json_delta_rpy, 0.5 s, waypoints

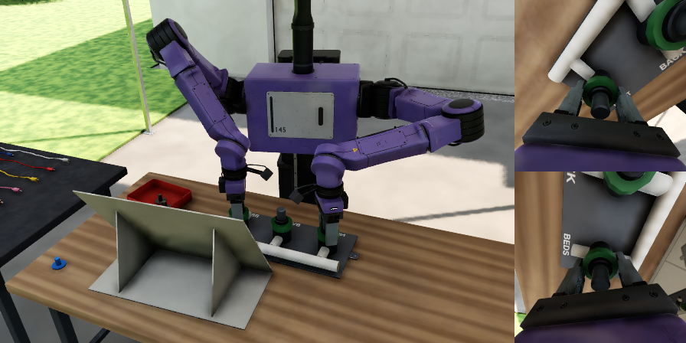R 372 -142 58, 0 0 -100, 98 20 0, 57. L 430 111 59, 0 0 -100, -94 -33 0, 56. Base. Camera 1413 179 799, -85 -21 -49, -21 98 -6

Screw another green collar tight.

{"right": {"position": {"x": 0.2, "y": 0.0, "z": -0.2}, "rotation": {"roll": 0.0, "pitch": 0.0, "yaw": -8.4}, "grip": 0.45}, "left": {"position": {"x": -0.7, "y": -0.5, "z": 0.0}, "rotation": {"roll": 0.0, "pitch": 0.0, "yaw": -8.0}, "grip": 0.45}}
